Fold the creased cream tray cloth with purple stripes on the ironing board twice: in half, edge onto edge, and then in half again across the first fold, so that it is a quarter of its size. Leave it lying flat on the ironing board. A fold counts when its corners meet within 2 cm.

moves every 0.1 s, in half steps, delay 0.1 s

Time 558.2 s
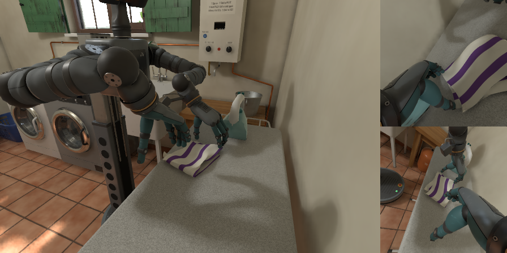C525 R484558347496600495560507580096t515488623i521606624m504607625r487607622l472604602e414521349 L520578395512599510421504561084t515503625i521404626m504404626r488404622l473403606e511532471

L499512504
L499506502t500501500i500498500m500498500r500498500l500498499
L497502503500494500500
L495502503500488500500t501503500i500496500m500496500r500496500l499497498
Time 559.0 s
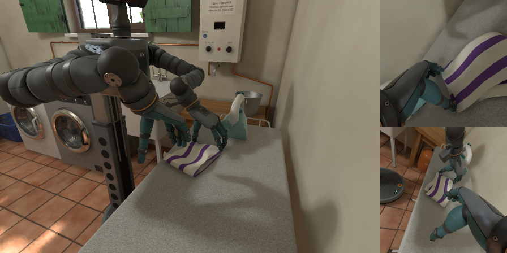C525 R484558347496600495560507580096t515488623i521606624m504607625r487607622l472604602e414521349 L519580395511599512415503553093t514508624i521398626m504399625r488398622l472402605e509534469

Lt502503499m500499500
L497500503
hold
hold
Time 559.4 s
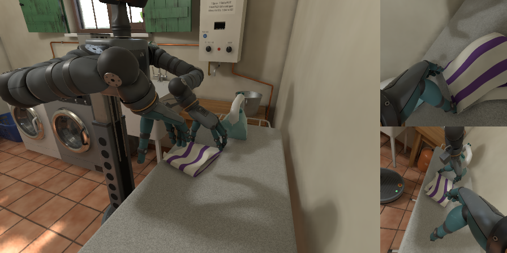C525 R484558348496600494560507580096t515488623i521606624m504607625r487607622l472604602e414521349 L518581395510599512413503549096t516511623i521398625m504398625r487398622l472400605e508534468

L499494504t500499500
L499488504
L500482506e504482495
L501478508t499499501e508474499
L502474510e510470501
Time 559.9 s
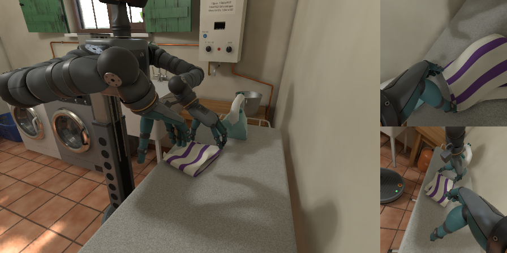C525 R484558347496600495560507580096t515488623i521606624m504607625r487607622l472604602e414521349 L518579395510599513413503549096t516510623i521398625m504398625r487398622l472400605e509532468

L502472513e509474502
L504474514
L504480511
L502488507
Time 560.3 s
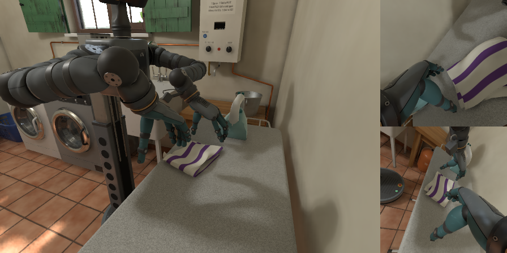C525 R484558347496600495560507580096t515488623i521606624m504607625r487607622l472604602e414521349 L519573398510599512413503549096t515509624i521398625m504398625r487397622l472400605e512527469

hold
hold
L488498492492498488500
L479498482484498478500
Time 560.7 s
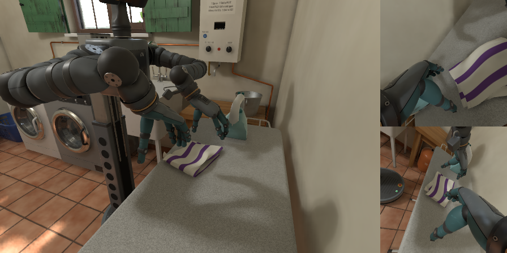C525 R484558347496600495560507580096t515488623i521606624m504607625r487607622l472604602e414521349 L519572398510599512413503549096t515509624i521398625m504398625r487397622l472400605e512526470

L475508480488500484500
R497498503 L478522486494500492500
L486526495
L495522506498500499500
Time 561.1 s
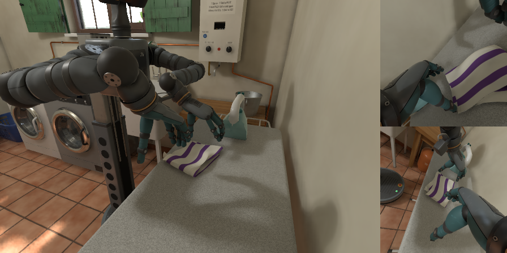C525 R484558347496600495560507580096t515488623i521606624m504607625r487607622l472604602e414521349 L515574393522598505414517548096t515509624i521398625m504398625r487397622l472400605e509529466

L498518511
L498512509
L498506506
L500504506
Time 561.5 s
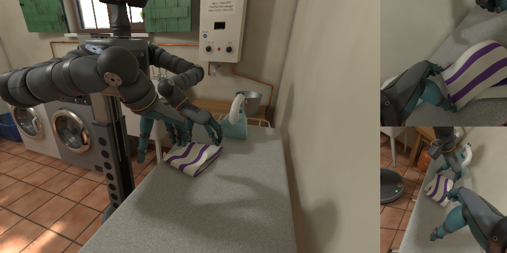C525 R484558348496600494560507580096t515488623i521606624m504607625r487607622l472604602e414521349 L515578394522597504414518547096t515509624i521398625m504398625r488397622l472400605e509531467

L503502505
L505500507
L508500509t499499500
L508500509
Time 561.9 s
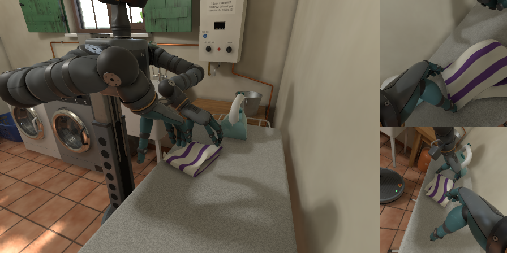C525 R484558347496600495560507580096t515488623i521606624m504607625r487607622l472604602e414521349 L515578395522597504414517547096t516509624i521398625m504398625r488397622l472400605e509532467

hold
Lt498498500
L500502503
hold
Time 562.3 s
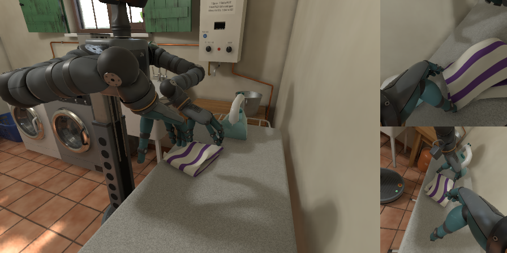C525 R484558348496600495560507580096t515488623i521606624m504607625r487607622l472604602e414521349 L516578395522597504414517547096t515509624i521398625m504398625r488397622l472400605e510532468

hold
hold
hold
Lt499498500
hold
Lt499497500
Lt500496501
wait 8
Lt501498500
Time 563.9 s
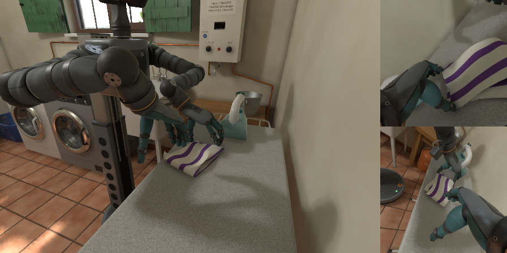C525 R484558348496600494560507580096t515488623i521606624m504607625r487607622l472604602e414521349 L516578396522597504414517547094t515507624i521398625m504398625r488397622l472400605e510532468

hold
L499498502
L499494502
L500490503
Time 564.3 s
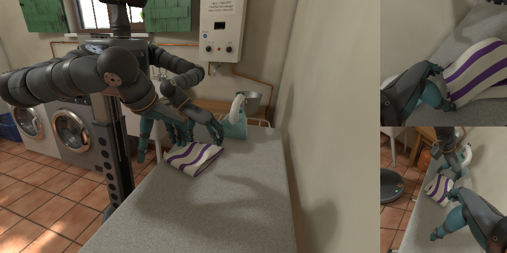C525 R484558348496600494560507580096t515488623i521606624m504607625r487607622l472604602e414521349 L516578395522597504414517548093t515506624i521398625m504398625r488397622l472400605e510532468

L500484503
L502478504t500502501
L505472510t500503500e507480504
L510468516t500503500
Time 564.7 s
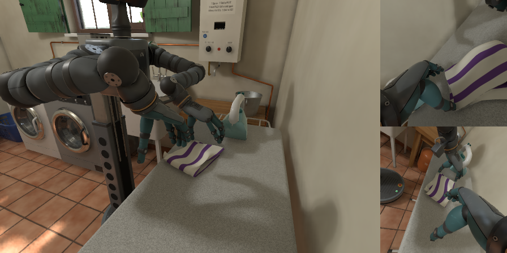C525 R484558347496600495560507580096t515488623i521606624m504607625r487607622l472604602e414521349 L517575395522597504414518547093t515506624i521398625m504398625r488397622l472400605e510530469

L513470519
L510476519
L505486512
hold
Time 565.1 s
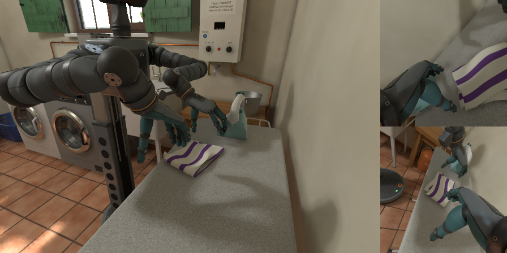C525 R484558348496600495560507580096t515488623i521606624m504607625r487607622l472604602e414521349 L519569399522597504414518547096t515509624i521398625m504398625r488397622l472400605e513526472

hold
L496504502500500503500t500497500i500501500m500503500r500502500l500501500
L493508502502500504500t500495501i499500500m500501500r500505500l500502501
L490510499503500505500t500482503i500507502m500505501l500502501
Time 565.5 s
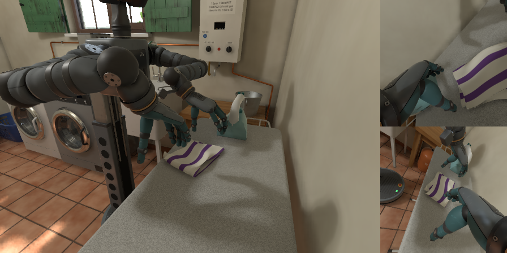C525 R484558347496600495560507580096t515488623i521606624m504607625r487607622l472604602e414521349 L519569399521598504414516548093t515507624i521399626m504399625r488398622l472401605e513526472

L490510499502500507500t500496500i500504500m500504500l500502501
L490508499500500506500t500498499i500503500m500505500r500504500
L490508499502500504500i500503498m500504499r500504500l500503501
L490510499503500505500t500499499i500502498m500505500r500504500l500503501
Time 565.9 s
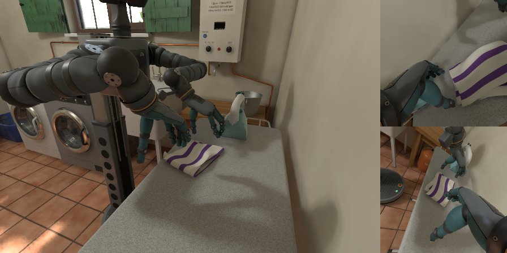C525 R484558347496600494560507580096t515488623i521606624m504607625r487607622l472604602e413521349 L517572398517598506413512548080t515500625i521406627m504404625r488404622l472404607e512528471

L490510499502500507500t500496500i500503498m500505500r500504500l500503501
L490510499500498506500t500495500m500505500r500504500l500503501
L492510501500498506500t500495500i500504500m500505500r500504500l500505502
L492510501503500505500t500495500i500505500m500505500r500504500
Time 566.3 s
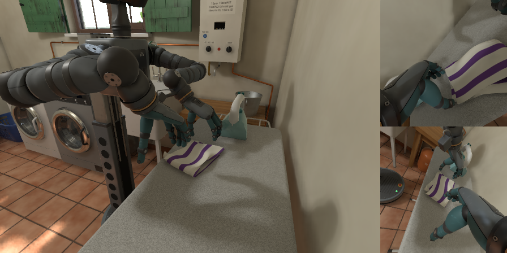C525 R484558347496600494560507580096t515488623i521606624m504607625r487607622l472604602e414521349 L515574397512599508412507547072t515496624i521408625m504410625r488409622l472409608e511529470

L492510501503500505500m500504500r500504500
L493514502t500496500i500501500m500501500l500501500
L496520505t500489500i500505500m500503500r500502500
L498520506t499500500i500502500m500501500
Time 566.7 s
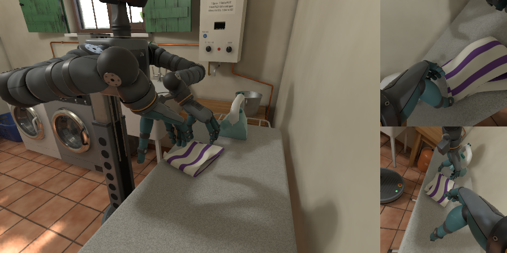C525 R484558347496600495560507580096t515488623i521606624m504607625r487607622l472604602e414521349 L513577397509599509412503547063t515491624i521413625m504414625r488413622l473412610e510530469

L499514507
L499508504499502502500
L497504503t500501500i500501500m500501500r500502500l500502500
L496502505500504500500
